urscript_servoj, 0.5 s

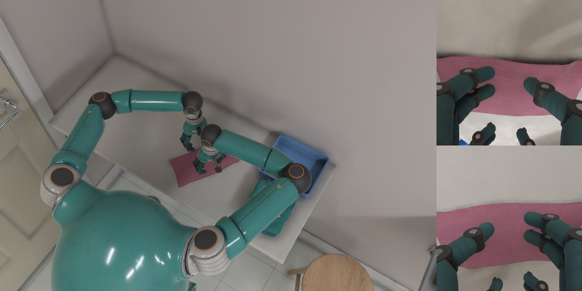R joints 103 54 -77 116 87 -80 -54, 435 -69 856, 4 7 -100, -76 65 1, 33, tips 0 -26 146, 12 25 147, -12 24 146. L joints 99 37 -66 88 87 -91 -149, 501 9 858, -6 -7 -100, 77 -64 0, 32, tips 0 25 145, 12 -24 146, -12 -24 146. Torso joints 413. Base. Camera -254 -399 2280, 47 20 -86, 40 -92 1
servoj([1.8048, 0.9418, -1.3507, 2.0219, 1.5109, -1.3910, -0.9458]) # right
rq_move(187) # right
set_thumb([0.000, -0.026, 0.146]) # right
set_index([0.012, 0.025, 0.147]) # right
set_middle([-0.012, 0.024, 0.146]) # right
servoj([1.7319, 0.6458, -1.1470, 1.5351, 1.5182, -1.5942, -2.5969]) # left
rq_move(190) # left
set_thumb([0.000, 0.025, 0.145]) # left
set_index([0.012, -0.024, 0.146]) # left
set_middle([-0.012, -0.024, 0.146]) # left
set_torso([0.413])
set_base([0.000, 0.000, 0.0000])

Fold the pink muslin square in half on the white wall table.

servoj([1.7587, 0.9183, -1.3782, 1.9984, 1.4518, -1.3575, -0.9656]) # right
rq_move(188) # right
set_thumb([0.000, -0.027, 0.146]) # right
set_middle([-0.012, 0.024, 0.147]) # right
servoj([1.6911, 0.6213, -1.1729, 1.5394, 1.4722, -1.5545, -2.5718]) # left
rq_move(189) # left
set_index([0.012, -0.024, 0.147]) # left
